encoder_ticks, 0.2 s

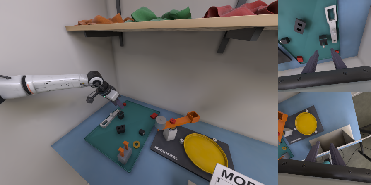R joints 142 64 -108 114 -57 108 -87, 334 -299 323, 0 0 -100, -65 -76 1, 40. L joints 105 62 -110 102 -96 58 26, 563 308 124, 42 -11 -90, 28 96 1, 48. Torso joints 339. Base. Camera 155 29 529, 80 27 -54, 32 -95 0
3666,2774,823,3350,1400,3275,1053,40,3240,2754,796,3206,954,2712,2345,48,339,0,0,2048

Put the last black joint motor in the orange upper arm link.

3665,2774,823,3350,1400,3275,1053,40,3220,2753,791,3207,937,2689,2359,48,339,0,0,2048
